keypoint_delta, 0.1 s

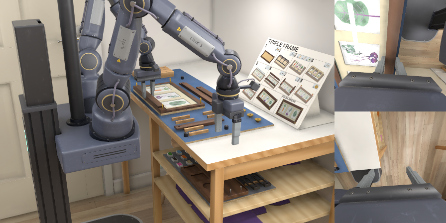R 168 532 1154, 0 100 0, 38 0 -92, 92. L -100 609 1760, 0 100 0, -92 0 -39, 27. Camera 653, -1 37 93, 100 3 0

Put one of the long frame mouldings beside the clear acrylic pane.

R500500500500500500500500500 L499500500489500495511501504
